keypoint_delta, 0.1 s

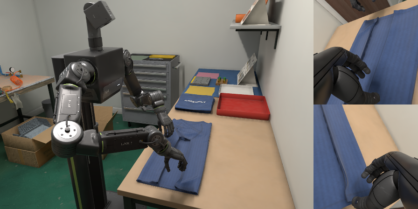R 58 600 792, -1 100 0, 93 1 37, 35, tips 12 15 104, 18 64 105, 3 63 105, -10 64 102, -24 65 92. L 23 599 1076, 0 100 0, -52 0 85, 36, tips 12 -15 105, 18 -63 106, 3 -64 105, -11 -64 102, -24 -66 92. Base. Camera 1496, -1 37 93, 100 2 0

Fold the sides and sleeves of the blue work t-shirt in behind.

R498500497497501500505500504t500501500i500500500m500500500r500500500l500499500 L498500497501499502501500502t500499500i500500500m500501500r500500500l500500500 B496461499
